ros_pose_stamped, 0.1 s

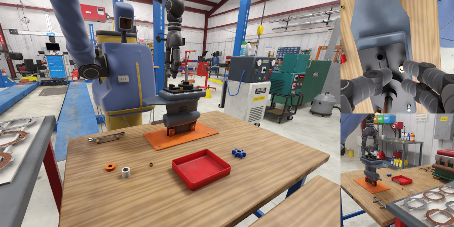R 563 80 317, 0 -2 -100, -97 24 0, 14, tips 0 -19 177, 15 17 178, -15 17 178. Camera 1212 -310 384, -81 47 -33, 50 87 2
pose: {position: {x: 0.5630, y: 0.0802, z: 0.3167}, orientation: {x: 0.616, y: -0.787, z: 0.005, w: 0.006}}
gripper: {position: 0.0136}
thumb: {thumb_x: 0.0000, thumb_y: -0.0190, thumb_z: 0.1766}
index: {index_x: 0.0152, index_y: 0.0171, index_z: 0.1780}
middle: {middle_x: -0.0152, middle_y: 0.0170, middle_z: 0.1779}

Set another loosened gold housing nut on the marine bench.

pose: {position: {x: 0.5539, y: 0.0905, z: 0.2973}, orientation: {x: 0.612, y: -0.791, z: 0.000, w: 0.003}}
gripper: {position: 0.0140}
thumb: {thumb_x: 0.0000, thumb_y: -0.0191, thumb_z: 0.1768}
index: {index_x: 0.0152, index_y: 0.0169, index_z: 0.1780}
middle: {middle_x: -0.0152, middle_y: 0.0169, middle_z: 0.1778}
